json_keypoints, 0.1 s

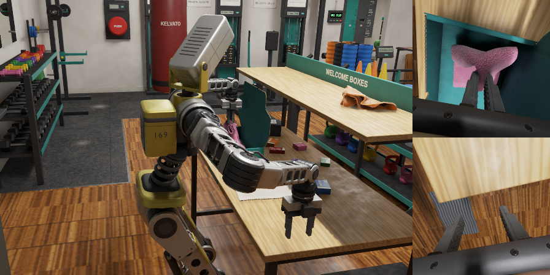R 316 -383 82, 0 0 -100, 100 0 0, 59. L 401 627 138, 0 -1 -100, 100 0 0, 11. Base. Camera -219 -1322 750, 23 92 -33, 97 -24 2
{"right": {"points": [316.3, -383.2, 202.0, 276.4, -383.3, 82.1, 355.9, -383.3, 82.0]}, "left": {"points": [401.5, 627.7, 257.5, 416.5, 627.1, 137.5, 385.9, 627.1, 137.6]}, "base": [0.0, 0.0, 0.000]}

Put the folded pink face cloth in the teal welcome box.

{"left": {"points": [401.5, 622.0, 255.5, 414.0, 621.4, 135.5, 388.4, 621.4, 135.6]}, "base": [-0.1, 0.0, 0.000]}
